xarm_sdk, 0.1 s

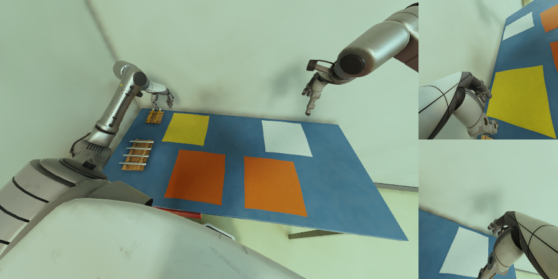R 670 -125 464, 0 0 -100, 100 0 0, 104, tips 9 -10 133, 25 112 135, 7 113 135, -11 113 131. L 572 499 308, 1 11 -99, -84 54 5, 48, tips 13 -18 134, 25 -83 136, 6 -82 135, -11 -82 131. Base. Head 24 52. Camera 125 33 791, 56 25 -79, 41 -91 0
right.set_servo_cartesian([669.7, -125.3, 464.4, -179.9, 0.0, 90.0])
right.set_gripper_position(850)
right.move_thumb(8.8, -10.0, 133.1)
right.move_index(24.9, 112.2, 134.9)
right.move_middle(6.5, 112.7, 135.3)
right.move_ring(-11.4, 113.1, 131.3)
left.set_servo_cartesian([572.2, 499.4, 308.4, 177.0, 5.5, -123.3])
left.set_gripper_position(394)
left.move_thumb(13.3, -18.2, 133.8)
left.move_index(24.8, -82.8, 135.5)
left.move_middle(6.4, -82.1, 135.3)
left.move_ring(-11.2, -82.5, 131.3)
base.move(0.0, 0.0, 0.0)
head.move(24.0, 52.0)

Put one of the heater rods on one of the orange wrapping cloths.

right.set_servo_cartesian([669.8, -125.5, 464.4, -180.0, 0.0, 90.0])
left.set_servo_cartesian([576.2, 529.6, 294.0, 175.9, 6.5, -131.4])
left.set_gripper_position(280)
left.move_thumb(14.3, -27.2, 133.8)
left.move_index(24.7, -77.8, 135.6)
left.move_middle(6.4, -77.1, 135.3)
left.move_ring(-11.2, -77.4, 131.3)
base.move(-0.2, 0.0, 0.0)
